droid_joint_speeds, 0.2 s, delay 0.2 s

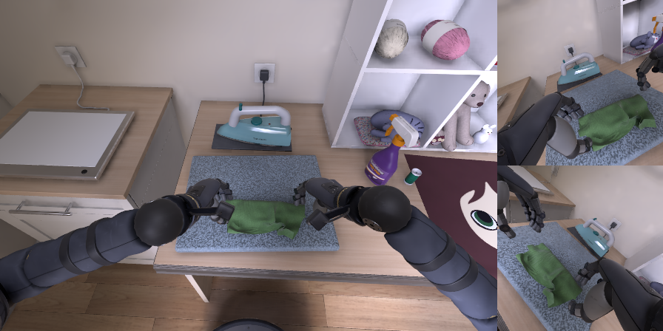R joints 11 42 -29 137 29 -78 36, 412 -139 866, 2 14 -99, 95 31 7, 39, tips 15 20 124, 24 74 125, 7 74 125, -10 40 66, -21 39 59. L joints 32 41 -61 136 14 -77 79, 418 54 870, 9 -35 -93, -99 4 -11, 45, tips 15 -17 124, 21 -77 125, 4 -77 125, -13 -78 122, -28 -79 110. Torso joints 672. Base. Head 0 50. Camera 127 -1 1379, 64 0 -77, 0 -100 0

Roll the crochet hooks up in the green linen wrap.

[-0.13, -0.34, -0.28, -0.01, -0.81, -0.36, 0.42, 0.66, 0.000, 0.010, -0.001, 0.000, 0.001, -0.003, 0.000, -0.009, -0.003, -0.004, -0.005, -0.001, 0.000, 0.000, 0.000, 0.00, 0.00, 0.00, 0.00, 0.00, 0.00, 0.00, 0.53, 0.000, 0.000, 0.000, 0.000, 0.000, 0.000, 0.000, 0.000, 0.000, 0.000, 0.000, 0.000, 0.000, 0.000, 0.000, 0.000, 0.000, 0.000, 0.00, 0.00, 0.00]
